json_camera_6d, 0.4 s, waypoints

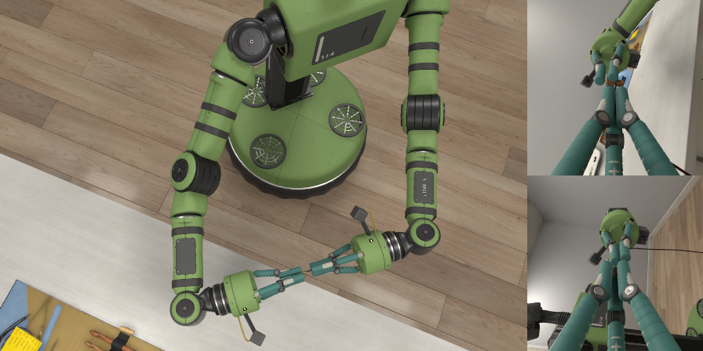R 69 204 920, 96 -28 5, 20 80 57, 7. L 108 192 932, -96 28 -5, -23 -68 70, 2. Camera 1105, 1 -25 -97
{"right": {"position": [0.069, 0.204, 0.920], "rotation": [0.197, 0.538, -0.820, 0.205, 0.795, 0.571], "gripper": 0.007}, "left": {"position": [0.108, 0.192, 0.932], "rotation": [-0.163, -0.680, -0.715, -0.230, -0.679, 0.697], "gripper": 0.002}}

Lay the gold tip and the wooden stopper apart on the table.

{"right": {"position": [0.066, 0.196, 0.923], "rotation": [-0.049, -0.338, -0.940, 0.279, 0.899, -0.338], "gripper": 0.005}, "left": {"position": [0.108, 0.192, 0.932], "rotation": [-0.162, -0.681, -0.715, -0.230, -0.678, 0.698], "gripper": 0.000}}
